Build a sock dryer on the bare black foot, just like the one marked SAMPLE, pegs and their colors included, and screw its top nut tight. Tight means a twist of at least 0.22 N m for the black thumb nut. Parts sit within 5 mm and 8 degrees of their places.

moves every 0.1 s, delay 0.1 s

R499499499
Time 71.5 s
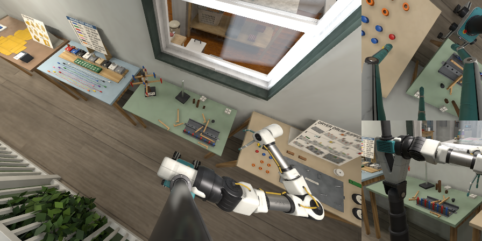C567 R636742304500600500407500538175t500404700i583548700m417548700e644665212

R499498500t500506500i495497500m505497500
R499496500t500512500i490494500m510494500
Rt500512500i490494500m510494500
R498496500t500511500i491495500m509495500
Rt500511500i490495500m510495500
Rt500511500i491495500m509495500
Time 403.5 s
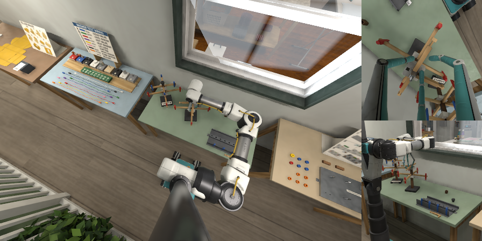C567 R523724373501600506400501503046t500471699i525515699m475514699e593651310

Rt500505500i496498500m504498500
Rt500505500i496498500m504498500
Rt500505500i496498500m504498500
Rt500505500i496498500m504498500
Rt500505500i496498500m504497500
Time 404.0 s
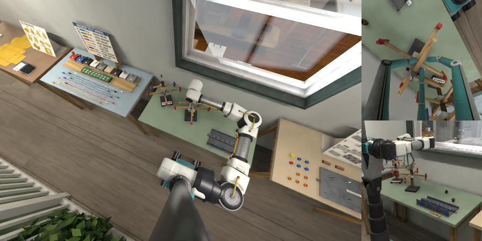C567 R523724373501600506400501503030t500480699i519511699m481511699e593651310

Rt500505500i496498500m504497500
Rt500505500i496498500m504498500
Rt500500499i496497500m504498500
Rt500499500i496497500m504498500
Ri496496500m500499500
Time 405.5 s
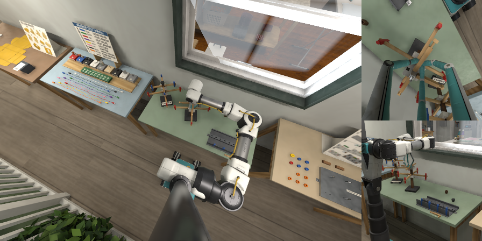C567 R523724373501600506400501503008t500484699i503505699m493505698e593651310

Rt500517494i484485491
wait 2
R499499500499500500500
R499498500498499500500i485484491m513489493
R499498500497497500500
R499496500497496499500
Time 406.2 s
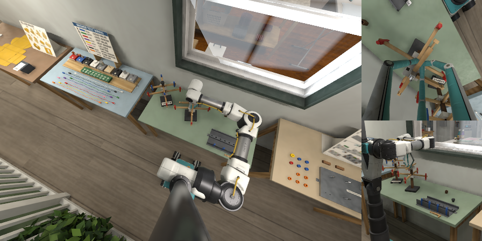C567 R523724373501600505400501502007t500485699i502505698m493505698e593651310

R500492500
R499487500i486483491m513490494
R499483500
R499482499
R499484499
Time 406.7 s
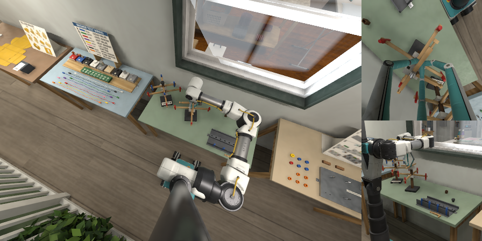C567 R523721373502600502400502499007t500485699i502505698m493505697e591649311

R499487499
hold
R498495500i487482491m512489494
hold
hold
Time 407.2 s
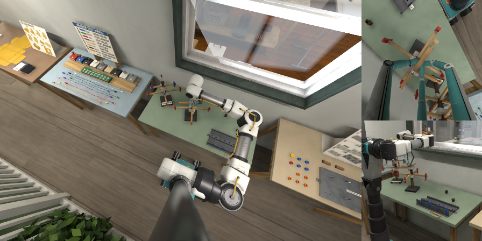C567 R523716373502600502400502499007t500484699i502505698m493505697e592647311

hold
hold
R499498492t500528488i476475483m524483487
R500497486500497500500t500539481i463468472m537476476
R506494480499487500500t500540481i462468471m537475476
R514491480499474499500i463467471e523495487
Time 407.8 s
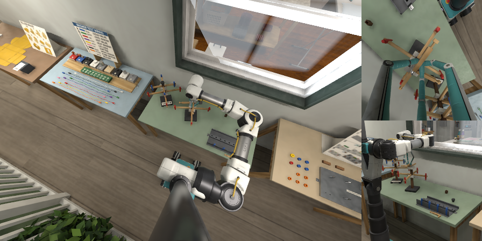C567 R523716371502600502400502498006t500485699i502505698m494504697e592647310

R522490485499460499500t500538482m540476474e523494487
R528491493500451499500e525496485
R530494503500446499500e521500487
R530497512500443499500i459472470e516502490
R526501519500442499500e508503495
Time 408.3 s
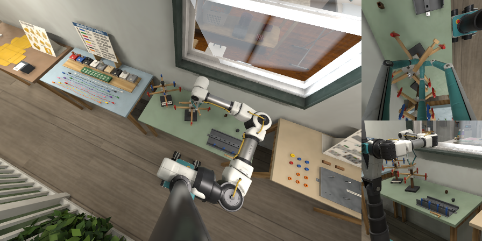C567 R532713367501600503413503451005t500485698i501505698m495504697e601645306

R521502525500442499500e501503499
R513505529501443499500
R505508530501445499500
R499510525501454499500
R497507520501465499500
